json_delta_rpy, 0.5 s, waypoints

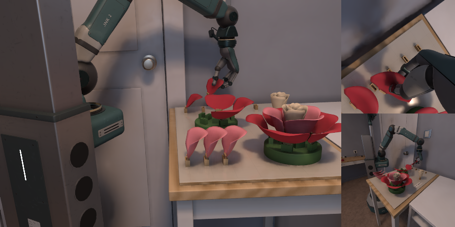R 467 -278 112, -36 48 -80, 48 -64 -60, 0, tips 15 40 124, 21 51 125, 4 53 124. Base. Camera -610 -664 329, 85 46 -27, 46 -88 -5

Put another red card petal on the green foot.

{"arm": {"position": {"x": -47.1, "y": -1.1, "z": 50.8}, "rotation": {"roll": 0.0, "pitch": -0.2, "yaw": 46.1}, "thumb": {"thumb_x": 1.4, "thumb_y": 9.2, "thumb_z": -3.2}, "index": {"index_x": -0.2, "index_y": -5.3, "index_z": -2.3}, "middle": {"middle_x": 0.1, "middle_y": -1.7, "middle_z": -0.7}}}
